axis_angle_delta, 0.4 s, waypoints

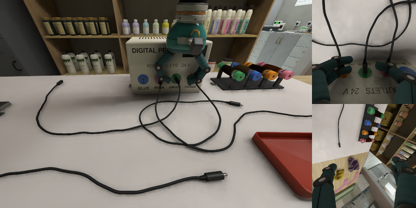R 451 -339 280, 70 -15 -70, 67 49 56, 126, tips 0 -75 146, 12 74 147, -12 74 147. L 509 9 53, 9 4 -100, -19 98 3, 47, tips 0 32 130, 12 -31 130, -12 -33 129. Base. Head 11 35. Camera 194 17 194, 80 15 -58, 19 -98 0

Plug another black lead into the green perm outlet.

right position: 0.0 0.0 0.0
left position: -1.6 -0.4 1.7; rotation: -0.58 -0.73 -0.36 1.5; gripper: 4.8; thumb: 0.0 -0.1 -0.1; index: 0.0 0.0 0.0; middle: 0.0 -0.1 0.2
base: 0.0 0.0 0.0
